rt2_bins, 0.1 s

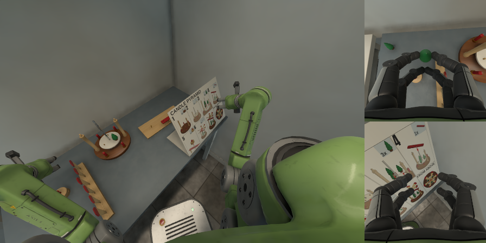R 517 -411 215, 70 -13 -71, -18 -98 0, 51, tips 18 -34 147, 18 34 147, -18 34 147, -18 -34 147. L 434 462 166, 51 37 -78, 47 -87 -11, 21, tips 19 19 146, 18 -18 146, -18 -7 144, -18 6 144. Base. Camera 105 -23 679, 60 -20 -78, -31 -95 0

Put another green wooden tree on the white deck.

0 128 128 128 128 128 128 151 128 128 128 128 128 128 128 128 128 128 128 128 135 108 125 124 131 122 244 128 128 128 128 128 128 128 128 128 128 128 128 128 128 128
